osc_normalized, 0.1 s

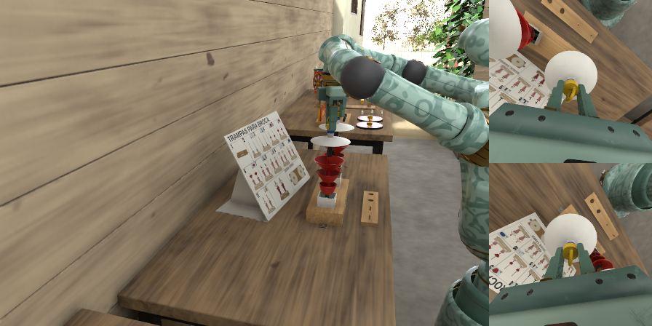R 576 7 1053, 0 0 -100, -100 10 0, 26. L 514 176 1053, 0 0 -100, -67 74 0, 26. Base. Camera -12 1258 1344, 59 -74 -33, -79 -62 -2

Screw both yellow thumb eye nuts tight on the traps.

[0.005, -0.003, 0.000, 0.006, -0.006, -0.278, 0.58, -0.001, -0.006, -0.001, 0.009, -0.010, -0.273, 0.59, 0.000, 0.000, 0.000]
